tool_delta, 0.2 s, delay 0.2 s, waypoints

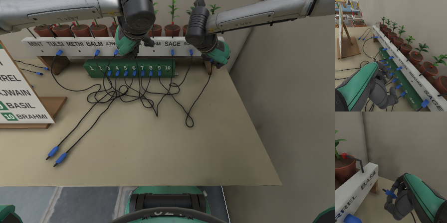R 186 283 456, 3 89 46, 100 -4 1, 2, tips 21 34 106, 18 57 109, 6 46 63, -10 44 56, -22 42 51. L -87 198 409, 31 72 62, 95 -18 -26, 14, tips 17 -26 106, 17 -68 108, 6 -43 74, -10 -40 66, -21 -39 59. Base. Head 0 43. Camera 407, 0 82 57, 100 0 0

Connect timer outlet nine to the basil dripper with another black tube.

R507500503501497499498t500509496i502492495m500500499r500500499l500500500 L500500500500500500501t500500500i500500500m500500499r500500500l500500500 B500500500
